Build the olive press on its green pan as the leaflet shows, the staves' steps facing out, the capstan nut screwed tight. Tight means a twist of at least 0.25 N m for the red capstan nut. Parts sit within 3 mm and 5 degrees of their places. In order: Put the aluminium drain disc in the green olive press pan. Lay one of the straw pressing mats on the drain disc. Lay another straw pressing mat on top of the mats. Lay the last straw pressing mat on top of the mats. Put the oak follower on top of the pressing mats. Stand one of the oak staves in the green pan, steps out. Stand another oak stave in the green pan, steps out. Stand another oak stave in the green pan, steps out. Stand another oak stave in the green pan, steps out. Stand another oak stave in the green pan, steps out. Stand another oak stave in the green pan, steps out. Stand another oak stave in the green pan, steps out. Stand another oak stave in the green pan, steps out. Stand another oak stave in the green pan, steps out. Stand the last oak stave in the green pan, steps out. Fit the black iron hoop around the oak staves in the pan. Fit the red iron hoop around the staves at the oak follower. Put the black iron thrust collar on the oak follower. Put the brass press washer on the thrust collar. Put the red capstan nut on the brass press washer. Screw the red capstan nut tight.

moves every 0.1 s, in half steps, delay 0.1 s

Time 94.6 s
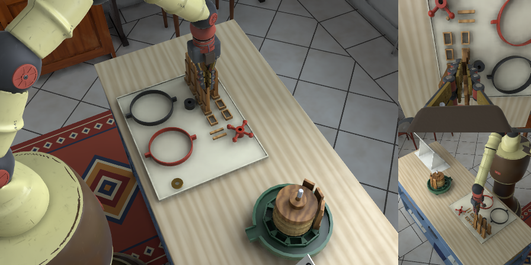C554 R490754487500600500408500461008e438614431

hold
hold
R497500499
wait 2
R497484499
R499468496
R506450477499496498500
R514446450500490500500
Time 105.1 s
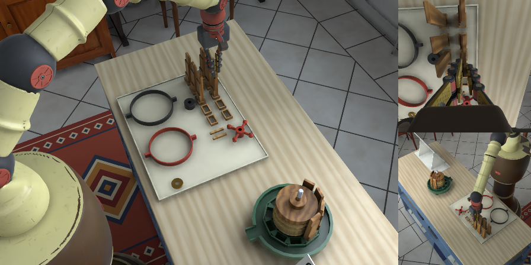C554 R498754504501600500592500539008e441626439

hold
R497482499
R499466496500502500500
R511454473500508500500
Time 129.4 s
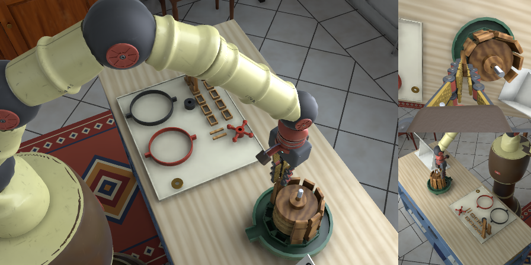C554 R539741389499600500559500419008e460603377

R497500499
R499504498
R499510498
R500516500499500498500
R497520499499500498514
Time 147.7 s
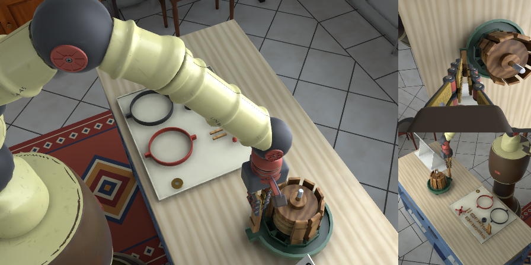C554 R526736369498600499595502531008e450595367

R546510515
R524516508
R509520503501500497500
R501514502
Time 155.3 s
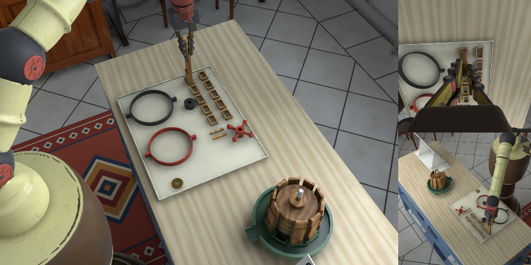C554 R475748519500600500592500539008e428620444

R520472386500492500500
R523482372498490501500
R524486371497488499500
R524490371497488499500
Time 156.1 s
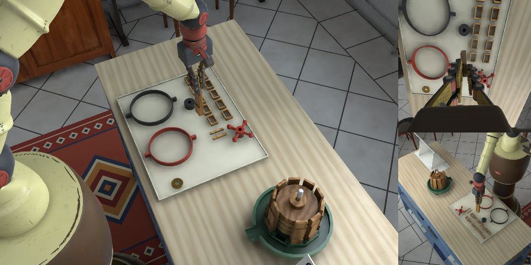C554 R486741467501600501585499553008e432597415

R526490370497490499500
R524490371497488499500
R523492369497488499500
R523492369497488499500
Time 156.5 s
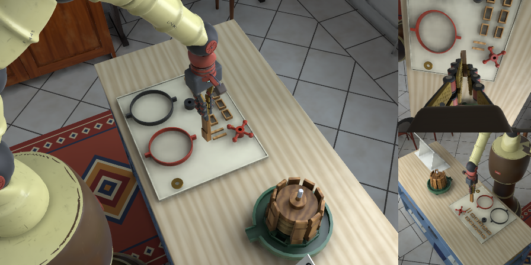C554 R491740440500600500580499559008e434591400

R525492368497488499500
R528490369497488499500
R525490368497490499500
R526490370497490499500
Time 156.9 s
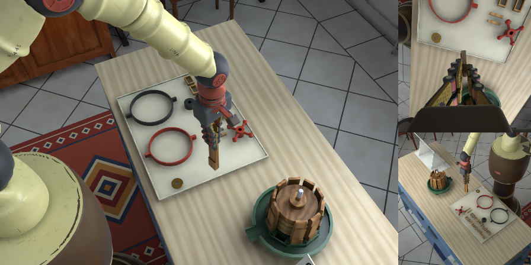C554 R497738409500600500575500566008e436588386

R526492370497488499500
R530492369497488499500
R533492370497488499500
R542490371497488499500
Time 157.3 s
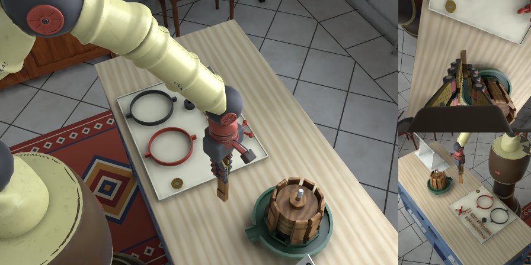C554 R503737385500600500570500572008e438587373

R548490377497488499500
R560490392497490499500
R570492415497490499500
R581494456497492499500
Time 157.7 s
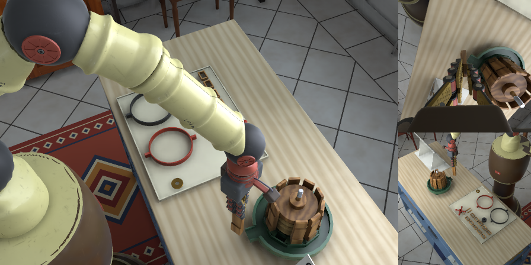C554 R515736359500600500563500578008e444589362

R587498493497492499500
R585500520496494498500
R578504530499494498500
R559506528
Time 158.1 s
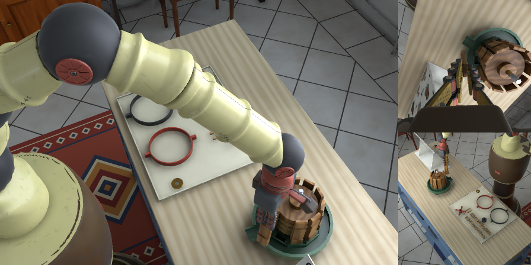C554 R531736360499600499560502580008e454597363

R539510519
R521516510
R509518506501500497500
R502512503
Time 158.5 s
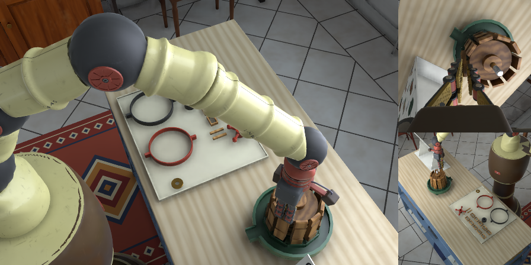C554 R539739363499600499559501581008e458602364

hold
hold
hold
R497504499
R500510500
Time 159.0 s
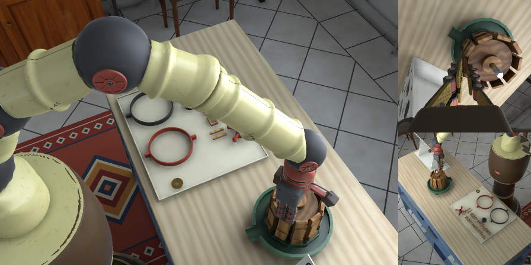C554 R539740363500600499559501581008e459602364

R498516501
R498516501500500500514
R496518501
R497516499
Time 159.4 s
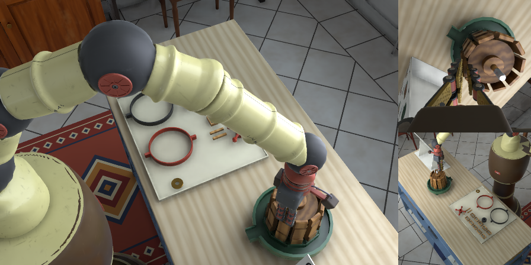C554 R540745363500600499559501581008e461605364

R496510501
hold
hold
hold
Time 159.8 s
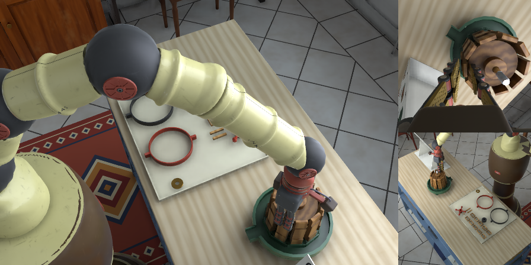C554 R540746363500600499559501581022e461606364

hold
hold
R497478499
R495458503500500500518
R483442514499504498500
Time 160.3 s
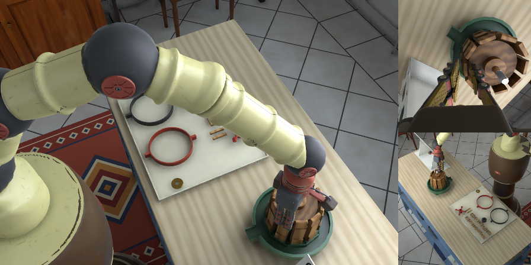C554 R539741364500600499559501581022e460603364

R463444532498510501500
R438458558500524500500
R416482580500538500500
R401506590500546500500
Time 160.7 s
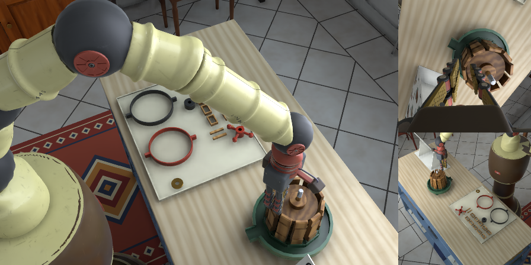C554 R526735376501600499574500567033e450594370

R399518594501550502500
R399526594501552502500
R402528594501552502500
R400532595501552502500
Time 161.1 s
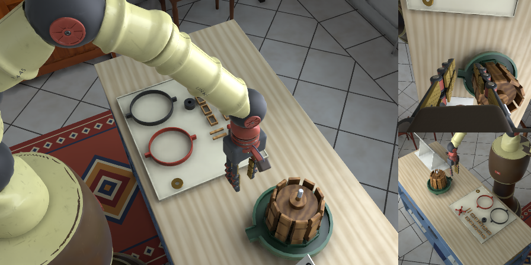C554 R508740393500600498591500540040e442590379

R397532595503552501500
R397532595502550499500
R399530594502550499500
R400530595501552502500
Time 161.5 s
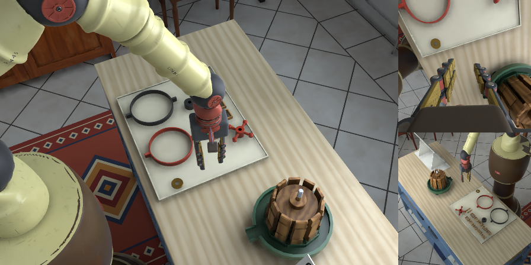C554 R485747415501600499600499500040e434590390

R400532595501552502500
R400532595503552501500
R400532595503552501500
R398532597503552501500
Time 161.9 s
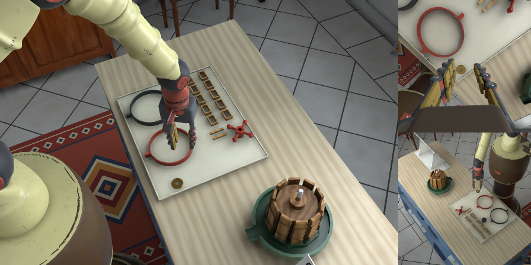C554 R468753432501600499595499468040e427592403

R397532595503550501500
R398532597503550501500
R400532595504552502500
R400532595504552502500
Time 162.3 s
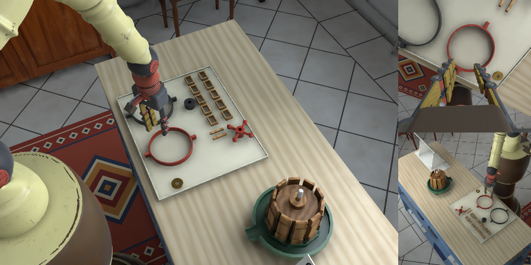C554 R447760451501600499577498436040e418597418

R400532595503552501500
R400534595501550502500
R403534593501546502500
R419536580504536502500
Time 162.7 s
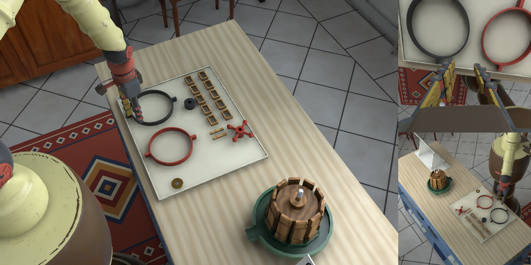C554 R427766470501600498549498413040e407604432

R436536562504522502500
R461536538504510502500
R482530519501504502500
R496518508
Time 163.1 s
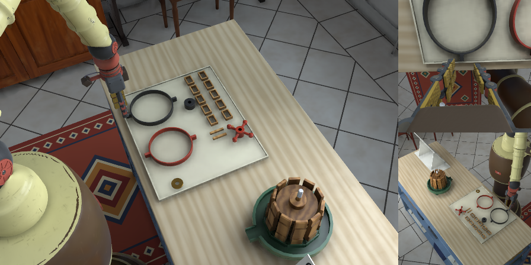C554 R418774479501600499540499408040e403610439

hold
hold
hold
hold
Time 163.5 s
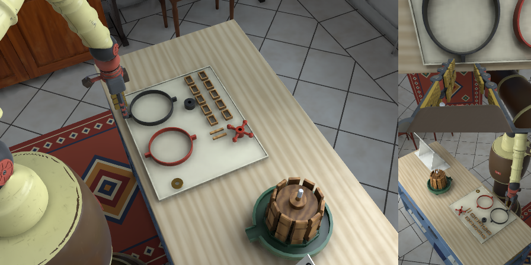C554 R418774479500600499540499408040e403611440

hold
R499502503
hold
R499502503
hold
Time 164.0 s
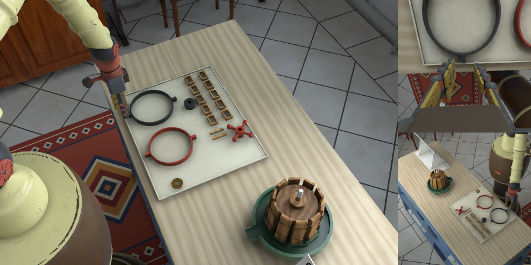C554 R418774480500600499540499408040e403611440

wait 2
R494516502
R492530503502502499460
R492536503
R495526503
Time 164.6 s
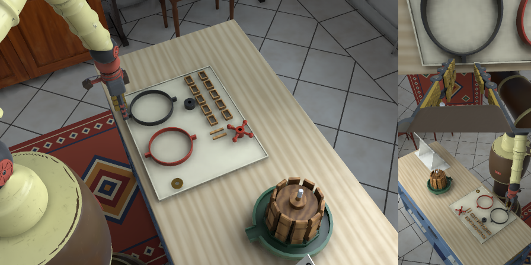C554 R417779480501600500539500408040e403615442

R498516501
hold
R498500501500500500500
hold
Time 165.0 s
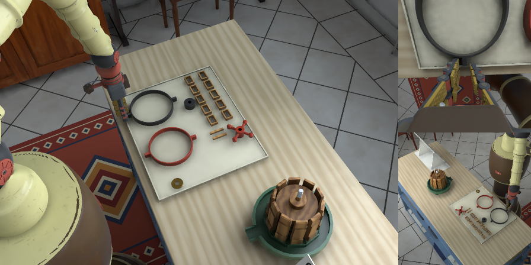C554 R417781480501600500539500408010e403616443

hold
hold
R499480503
R503458505
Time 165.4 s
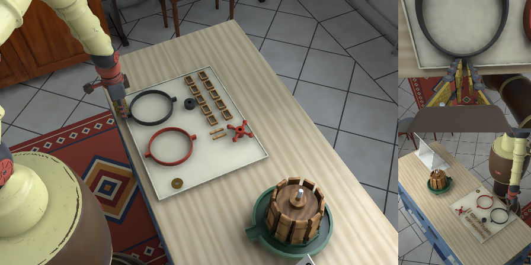C554 R417781480500600500539500408009e403616443

R513432508
R519416507
R528408513
R536412517
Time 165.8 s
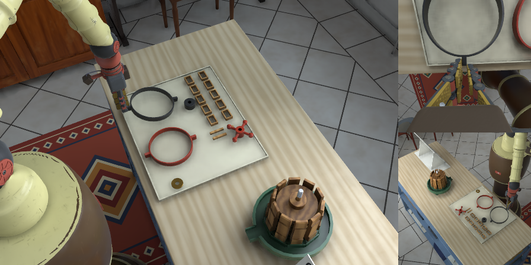C554 R421765481500600500539500408009e403604435

R544418523
R551424526
R557432527
R559440528
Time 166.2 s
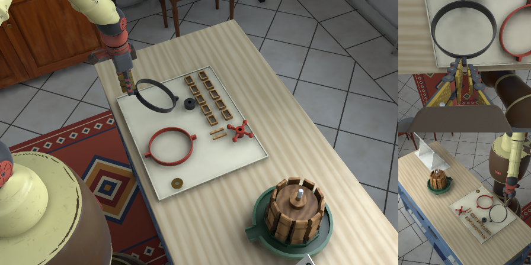C554 R430751485500600500539500408009e406597429

R550454524
R539462519
R534454516
R539438515
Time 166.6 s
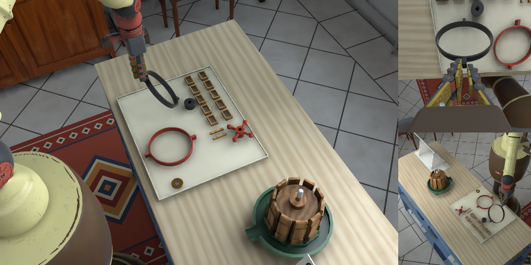C554 R441740490500600500539500408009e409595427

R555428504
R573428487
R586440467
R590454452
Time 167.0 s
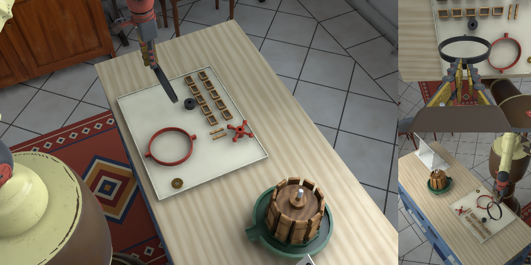C554 R456726488500600500539500408009e413590421

R589468438499502498500
R587476432
R585482429499502498500
R585486429
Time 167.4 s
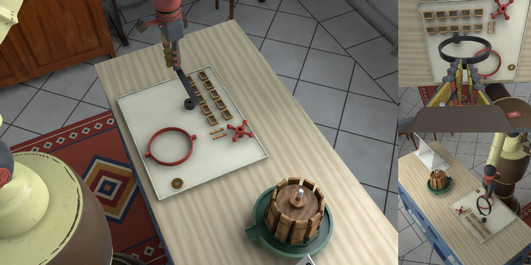C554 R472722476500600500538500408009e420588413

R585488426
R585488426501502497500
R585486426
R584486427499502498500
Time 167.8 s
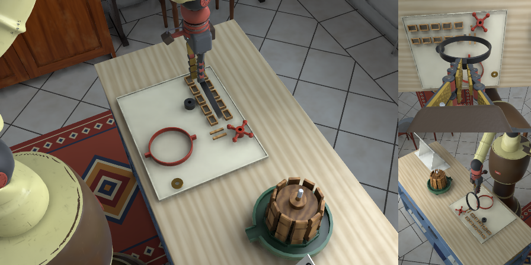C554 R491720461499600501537501407009e428588406

R584486427
R584488427
R585488426501502497500
R585486426
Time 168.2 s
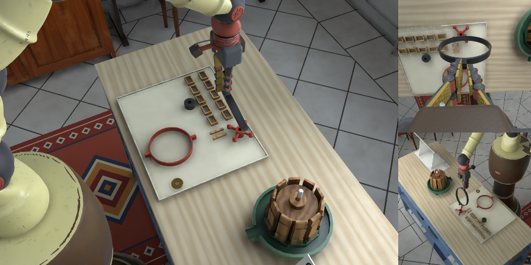C554 R509718445499600500536501407009e436590399

R585486426
R584486427499502498500
R584486427
R585486426
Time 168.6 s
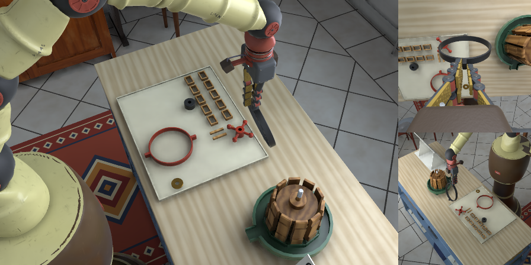C554 R527716430499600501535501406009e446594393

R585486426
R585486426
R584486427501502497500
R583488426
